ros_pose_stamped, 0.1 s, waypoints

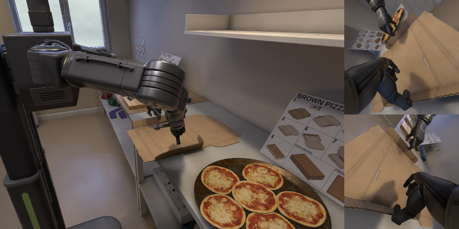R 477 -139 915, 19 -9 -98, 32 95 -2, 32, tips 12 9 91, 13 70 92, 5 36 62, -9 34 56, -18 33 50. L 471 127 915, 19 9 -98, -34 94 2, 32, tips 13 -9 91, 13 -69 92, 5 -37 62, -8 -34 55, -18 -33 50. Base. Camera 133 -840 1380, 38 83 -40, 91 -41 0
right_pose: {position: {x: 0.4769, y: -0.1390, z: 0.9153}, orientation: {x: 0.162, y: 0.981, z: -0.029, w: 0.101}}
right_gripper: {position: 0.0317}
right_thumb: {thumb_x: 0.0124, thumb_y: 0.0088, thumb_z: 0.0910}
right_index: {index_x: 0.0132, index_y: 0.0697, index_z: 0.0920}
right_middle: {middle_x: 0.0051, middle_y: 0.0365, middle_z: 0.0621}
right_ring: {ring_x: -0.0086, ring_y: 0.0338, ring_z: 0.0556}
right_little: {little_x: -0.0181, little_y: 0.0331, little_z: 0.0504}
left_pose: {position: {x: 0.4707, y: 0.1267, z: 0.9146}, orientation: {x: -0.173, y: 0.979, z: 0.027, w: 0.103}}
left_gripper: {position: 0.0319}
left_thumb: {thumb_x: 0.0132, thumb_y: -0.0085, thumb_z: 0.0910}
left_index: {index_x: 0.0126, index_y: -0.0694, index_z: 0.0919}
left_middle: {middle_x: 0.0050, middle_y: -0.0367, middle_z: 0.0624}
left_ring: {ring_x: -0.0081, ring_y: -0.0336, ring_z: 0.0553}
left_little: {little_x: -0.0181, little_y: -0.0328, little_z: 0.0501}
base: {forward: 0.0000, left: 0.0000, turn_left: 0.000}

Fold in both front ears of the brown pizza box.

right_pose: {position: {x: 0.4308, y: -0.1547, z: 0.9133}, orientation: {x: 0.139, y: 0.986, z: -0.024, w: 0.089}}
right_gripper: {position: 0.0314}
right_thumb: {thumb_x: 0.0131, thumb_y: 0.0091, thumb_z: 0.0914}
right_index: {index_x: 0.0132, index_y: 0.0698, index_z: 0.0919}
right_middle: {middle_x: 0.0050, middle_y: 0.0362, middle_z: 0.0624}
right_ring: {ring_x: -0.0087, ring_y: 0.0331, ring_z: 0.0557}
right_little: {little_x: -0.0179, little_y: 0.0328, little_z: 0.0506}
left_pose: {position: {x: 0.4246, y: 0.1404, z: 0.9128}, orientation: {x: -0.150, y: 0.984, z: 0.021, w: 0.090}}
left_gripper: {position: 0.0315}
left_thumb: {thumb_x: 0.0120, thumb_y: -0.0089, thumb_z: 0.0908}
left_index: {index_x: 0.0132, index_y: -0.0691, index_z: 0.0918}
left_middle: {middle_x: 0.0050, middle_y: -0.0365, middle_z: 0.0625}
left_ring: {ring_x: -0.0080, ring_y: -0.0337, ring_z: 0.0553}
left_little: {little_x: -0.0178, little_y: -0.0328, little_z: 0.0503}
base: {forward: 0.0000, left: -0.0003, turn_left: 0.000}
